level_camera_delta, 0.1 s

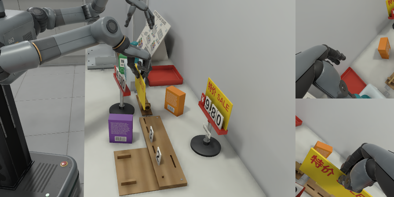R -11 425 853, 10 99 1, 95 -10 28, 0, tips 17 38 123, 24 53 124, 6 52 124, -13 42 57. L -28 333 1190, 0 100 0, -100 0 5, 96, tips 17 13 122, 29 -106 123, 6 -107 125, -18 -107 121. Camera 1483, 2 53 85, 100 -4 0

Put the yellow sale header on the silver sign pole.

R468483551500497501500t503523490i499488495m500489494r500501499 L500500500
